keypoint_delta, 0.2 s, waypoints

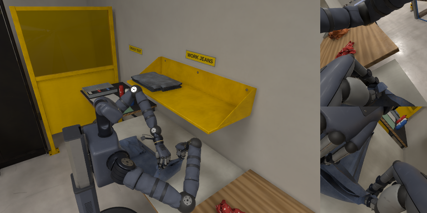R 138 880 1018, 4 99 15, -56 -10 82, 3, tips 16 33 124, 21 50 125, 5 52 126, -13 47 122, -28 49 110. L 8 884 928, -8 97 -25, -56 17 81, 0, tips 13 -36 125, 22 -48 125, 4 -52 126, -13 -49 122, -28 -49 109. Base. Camera 1832, 0 45 89, 100 -1 0

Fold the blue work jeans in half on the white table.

R494495507500500504505501497t503529488i499481492m500490495r500500500l500500500 L493495507501500500501500500t506466484i497516492m500511495r500501499l500500500 B500500500
